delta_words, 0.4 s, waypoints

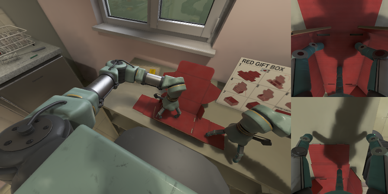R 407 555 149, 9 100 -4, -84 5 -54, 142, tips 0 -82 147, 71 41 147, -72 42 146. L 137 576 329, 0 100 -1, -3 1 100, 90, tips 0 53 146, 46 -27 146, -46 -26 146. Base. Head 27 52. Camera 593, 0 78 62, 100 0 0

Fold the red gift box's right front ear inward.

R left 39 down 2 near 77 tipaway 0t500500500i500501500m500500500 L down 12 tipaway 1 open 2t500500500i495500501m494498501 B500500500
